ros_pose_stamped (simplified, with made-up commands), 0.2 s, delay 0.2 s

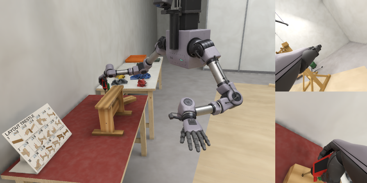R 478 -709 211, -7 -16 -98, 55 -83 10, 31, tips -8 19 121, 22 61 123, 5 70 125, -13 77 122, -32 64 109. L 436 609 269, 21 42 -88, -40 -79 -47, 29, tips 55 -104 74, 30 -143 97, 5 -153 102, -20 -145 97, -44 -122 85. Base. Camera 896 1153 801, -37 -86 -34, -91 41 -6
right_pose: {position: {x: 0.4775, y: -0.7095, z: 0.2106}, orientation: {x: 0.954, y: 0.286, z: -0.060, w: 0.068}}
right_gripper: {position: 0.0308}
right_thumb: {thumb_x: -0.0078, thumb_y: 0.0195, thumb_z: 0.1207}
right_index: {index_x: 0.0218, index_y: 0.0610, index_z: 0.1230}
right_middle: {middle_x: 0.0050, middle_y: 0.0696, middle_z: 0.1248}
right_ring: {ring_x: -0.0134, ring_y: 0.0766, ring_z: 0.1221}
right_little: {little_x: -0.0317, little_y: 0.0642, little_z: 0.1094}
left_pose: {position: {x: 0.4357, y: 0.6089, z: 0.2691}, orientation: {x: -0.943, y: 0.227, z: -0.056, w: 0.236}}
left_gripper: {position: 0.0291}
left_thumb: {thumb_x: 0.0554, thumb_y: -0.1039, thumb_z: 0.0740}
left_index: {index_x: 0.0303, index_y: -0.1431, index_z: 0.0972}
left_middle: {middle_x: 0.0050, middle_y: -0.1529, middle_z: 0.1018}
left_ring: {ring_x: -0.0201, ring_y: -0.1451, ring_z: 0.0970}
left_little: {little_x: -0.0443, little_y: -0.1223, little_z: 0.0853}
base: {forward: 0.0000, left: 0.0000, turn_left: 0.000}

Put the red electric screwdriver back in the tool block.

right_pose: {position: {x: 0.4780, y: -0.7102, z: 0.1785}, orientation: {x: 0.954, y: 0.286, z: -0.061, w: 0.068}}
right_gripper: {position: 0.0158}
right_thumb: {thumb_x: 0.0087, thumb_y: 0.0669, thumb_z: 0.1042}
right_index: {index_x: 0.0198, index_y: 0.0420, index_z: 0.1140}
right_middle: {middle_x: 0.0050, middle_y: 0.0557, middle_z: 0.1199}
right_ring: {ring_x: -0.0114, ring_y: 0.0689, ring_z: 0.1209}
right_little: {little_x: -0.0308, little_y: 0.0638, little_z: 0.1095}
left_pose: {position: {x: 0.4359, y: 0.6086, z: 0.2691}, orientation: {x: -0.943, y: 0.227, z: -0.056, w: 0.235}}
left_gripper: {position: 0.0292}
left_index: {index_x: 0.0304, index_y: -0.1430, index_z: 0.0972}
left_middle: {middle_x: 0.0050, middle_y: -0.1530, middle_z: 0.1018}
left_ring: {ring_x: -0.0198, ring_y: -0.1451, ring_z: 0.0970}
left_little: {little_x: -0.0444, little_y: -0.1217, little_z: 0.0852}
